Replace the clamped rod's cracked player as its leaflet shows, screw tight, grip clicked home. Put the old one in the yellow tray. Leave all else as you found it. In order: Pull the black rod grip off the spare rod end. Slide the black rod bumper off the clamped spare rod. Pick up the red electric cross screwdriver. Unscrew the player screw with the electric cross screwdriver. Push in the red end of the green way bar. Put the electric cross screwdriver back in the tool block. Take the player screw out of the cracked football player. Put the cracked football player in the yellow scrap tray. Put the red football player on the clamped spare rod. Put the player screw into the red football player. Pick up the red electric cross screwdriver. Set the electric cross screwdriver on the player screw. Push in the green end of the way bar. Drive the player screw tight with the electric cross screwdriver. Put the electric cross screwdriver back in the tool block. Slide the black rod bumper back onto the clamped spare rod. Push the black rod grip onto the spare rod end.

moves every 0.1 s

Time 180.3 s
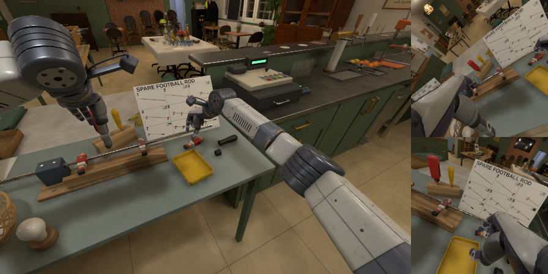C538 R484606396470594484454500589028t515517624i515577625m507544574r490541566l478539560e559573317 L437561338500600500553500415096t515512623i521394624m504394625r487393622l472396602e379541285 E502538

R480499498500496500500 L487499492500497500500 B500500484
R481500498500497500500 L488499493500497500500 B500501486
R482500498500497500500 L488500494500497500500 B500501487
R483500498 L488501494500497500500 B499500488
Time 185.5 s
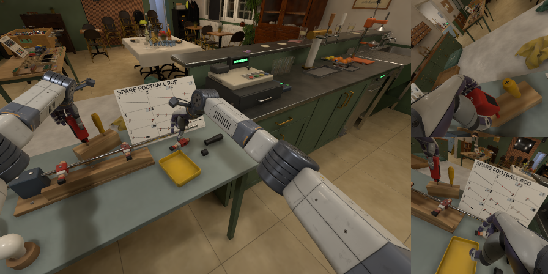C538 R469606394471594482447499585028t515517624i515577625m507544574r490541566l478539560e546570317 L363599402500600500585500447068t515495624i521412626m504412625r488411622l473409609e399555306 E502538

hold
hold
L500500500t500495500i500504500m500505500r500505500l500505501
hold
Lt500495500m500505500r500505500l500505500
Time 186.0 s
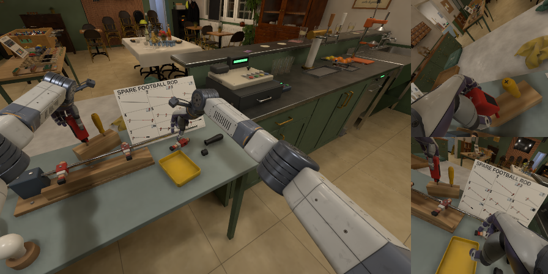C538 R469606394471594482447499585028t515517624i515577625m507544574r490541566l478539560e546570317 L363600402500600500585500447061t515492624i521415626m504415625r488415622l473413610e399556306 E502538

Lt500496500i500504500m500505500r500505500l500504500
Lt500496500i500504500m500505500r500505500l500504500
Lt500496500i500504500m500505500r500505500l500504500
Lt500496500i500504500m500505500r500505500l500504500
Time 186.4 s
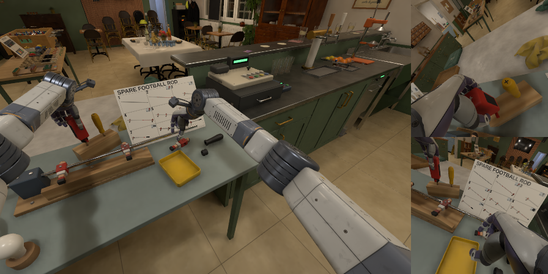C538 R469606394471594482447499585028t515517624i515577625m507544574r490541566l478539560e546570317 L363600402500600500585500447052t515487624i521419626m504421625r488420622l473418609e399556306 E502538

Lt500496500i500505500m500505500r500505500l500504500
Lt499496500i500505500m500505500r500505500l500504500
Lt499496500i500506500m500505500r500505500l500504500
Lt500496500i500506500m500505500r500505500l500504500
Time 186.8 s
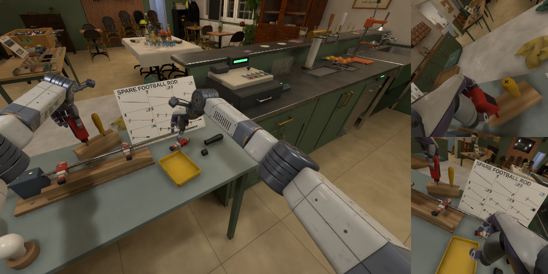C538 R469606394471594482447499585028t515517624i515577625m507544574r490541566l478539560e546570317 L363600402500600500585500447041t515482624i521425626m504427625r488427622l473424609e399556306 E502538

Lt500496500i500506500m500499500r500505500l500504500
Lt500499500i500502500m500501500r500505500l500506500
Lt501483497i500508498m500504499l500505500
Lt503468490i500517495m500509497
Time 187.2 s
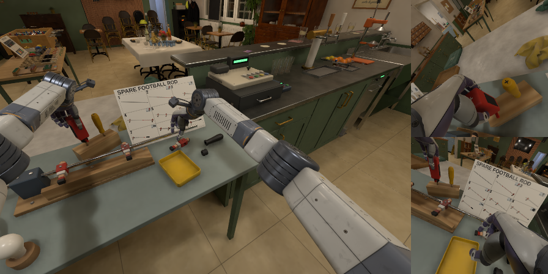C538 R469606394471594482447499585028t515517624i515577625m507544574r490541566l478539560e546570317 L363600402500600500585500447038t515481625i521428626m504428625r488433622l473430609e399556306 E502538

Lt504458484i499523493m500512496
Li499523493
Lt504460484i499526492m500515495r500503500l500502500
hold
hold
